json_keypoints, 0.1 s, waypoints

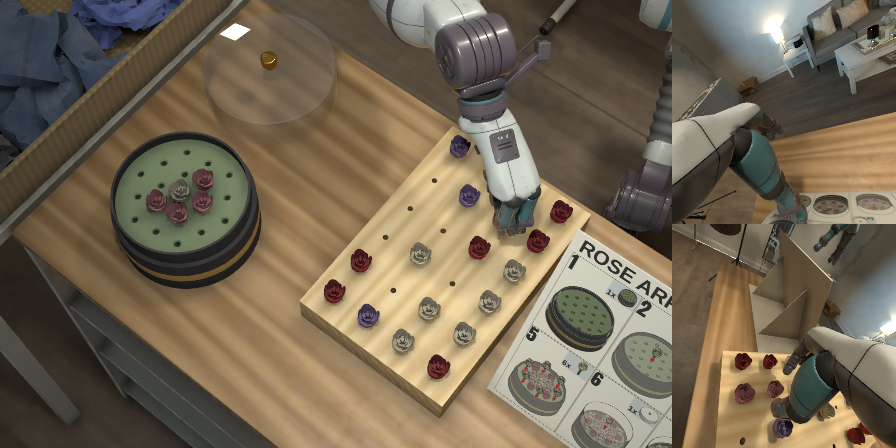R 492 -354 113, 1 0 -100, 82 57 1, 29, tips 21 24 153, 22 92 155, 9 54 92. L 831 -53 295, 0 0 -100, -100 0 0, 119, tips 21 13 152, 30 -130 154, 6 -130 154. Camera 1223 -335 1441, -43 -16 -89, -30 95 -3
{"right": {"points": [490.6, -353.9, 233.5, 471.6, -367.8, 113.3, 511.5, -340.1, 113.6], "thumb": [21.1, 24.3, 153.3], "index": [21.9, 92.4, 155.0], "middle": [8.8, 54.2, 92.4]}, "left": {"points": [830.8, -53.1, 415.2, 761.1, -53.2, 295.2, 900.1, -53.1, 295.1], "thumb": [21.4, 13.5, 151.9], "index": [29.9, -129.6, 153.6], "middle": [5.8, -130.1, 154.5]}}

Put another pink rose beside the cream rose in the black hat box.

{"right": {"points": [491.0, -354.1, 232.4, 471.9, -367.4, 112.2, 511.9, -339.7, 112.7], "index": [21.8, 92.3, 155.0], "middle": [8.8, 54.3, 92.5]}, "left": {"points": [830.6, -53.0, 415.2, 761.0, -53.1, 295.2, 900.0, -53.0, 295.1]}}
